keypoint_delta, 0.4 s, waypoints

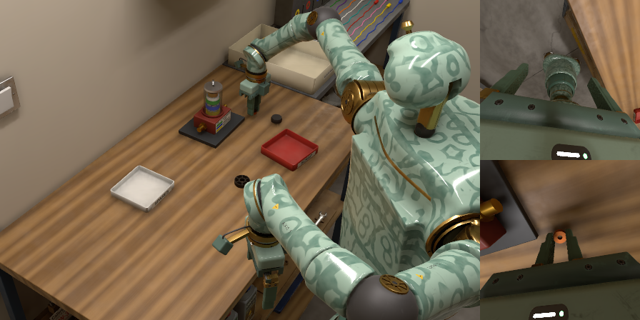R 94 1093 1557, 0 100 -1, 60 1 80, 21. L 78 882 696, 0 100 0, -22 0 98, 110. Base. Camera 1118, 3 64 76, 100 -4 0

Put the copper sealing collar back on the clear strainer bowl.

R432358464514500501485500496 L500500499 B500500500
